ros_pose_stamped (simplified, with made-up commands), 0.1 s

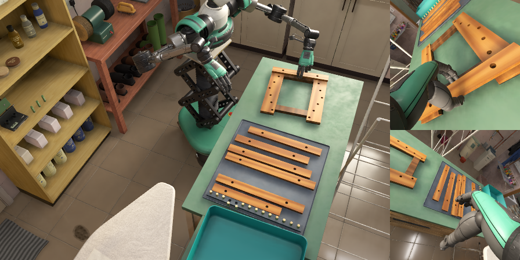R 346 -398 271, 0 0 -100, 100 0 0, 96, tips 15 -12 123, 21 106 124, 4 106 125, -13 107 122, -28 104 102. L 541 138 35, 1 -1 -100, -32 95 -1, 36, tips 16 -21 124, 24 -72 125, 7 -72 125, -10 -43 56, -22 -42 51. Base. Camera 1056 -1422 1449, -42 48 -77, 80 60 -6
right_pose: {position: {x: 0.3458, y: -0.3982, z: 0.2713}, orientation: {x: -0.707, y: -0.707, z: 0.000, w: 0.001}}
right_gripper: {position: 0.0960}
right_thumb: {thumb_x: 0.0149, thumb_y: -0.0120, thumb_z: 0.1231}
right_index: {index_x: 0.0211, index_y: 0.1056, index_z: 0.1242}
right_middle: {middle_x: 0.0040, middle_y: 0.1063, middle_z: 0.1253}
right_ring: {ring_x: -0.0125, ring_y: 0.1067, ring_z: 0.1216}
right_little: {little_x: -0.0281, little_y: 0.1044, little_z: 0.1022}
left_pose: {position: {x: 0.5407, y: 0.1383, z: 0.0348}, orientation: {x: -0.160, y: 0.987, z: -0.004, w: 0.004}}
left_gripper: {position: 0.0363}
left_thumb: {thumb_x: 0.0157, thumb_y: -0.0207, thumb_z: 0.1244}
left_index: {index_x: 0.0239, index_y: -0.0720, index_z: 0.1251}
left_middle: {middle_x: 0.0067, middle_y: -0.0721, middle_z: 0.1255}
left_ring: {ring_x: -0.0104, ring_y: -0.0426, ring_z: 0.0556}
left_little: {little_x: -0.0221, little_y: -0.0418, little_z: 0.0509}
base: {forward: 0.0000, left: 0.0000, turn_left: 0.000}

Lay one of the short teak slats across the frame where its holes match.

right_pose: {position: {x: 0.3460, y: -0.3981, z: 0.2714}, orientation: {x: -0.707, y: -0.707, z: 0.000, w: 0.001}}
left_pose: {position: {x: 0.5404, y: 0.1379, z: 0.0350}, orientation: {x: -0.160, y: 0.987, z: 0.005, w: 0.002}}
left_gripper: {position: 0.0383}
left_thumb: {thumb_x: 0.0157, thumb_y: -0.0192, thumb_z: 0.1244}
left_index: {index_x: 0.0239, index_y: -0.0735, index_z: 0.1251}
left_middle: {middle_x: 0.0067, middle_y: -0.0736, middle_z: 0.1255}
left_ring: {ring_x: -0.0107, ring_y: -0.0428, ring_z: 0.0554}
left_little: {little_x: -0.0216, little_y: -0.0418, little_z: 0.0508}
base: {forward: 0.0000, left: -0.0001, turn_left: 0.000}
